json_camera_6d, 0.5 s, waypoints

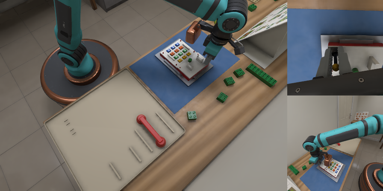R 281 -154 713, 2 44 90, -59 73 -35, 13. Camera 646, -3 -42 -91
{"arm": {"position": [0.281, -0.154, 0.713], "rotation": [0.806, 0.524, -0.274, -0.591, 0.728, -0.347], "gripper": 0.013}}

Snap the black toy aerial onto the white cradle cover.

{"arm": {"position": [0.281, -0.150, 0.722], "rotation": [0.806, 0.526, -0.271, -0.592, 0.727, -0.348], "gripper": 0.000}}
